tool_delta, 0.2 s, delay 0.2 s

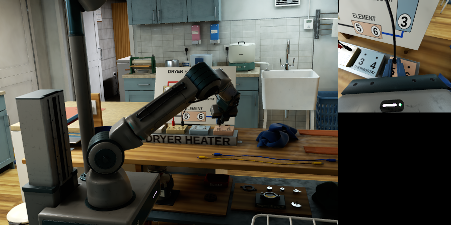R 216 458 1585, -9 70 71, 99 0 12, 11. Base. Camera 556, -1 25 97, 100 5 0

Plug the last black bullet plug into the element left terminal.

R493500508500500500491 B500500500
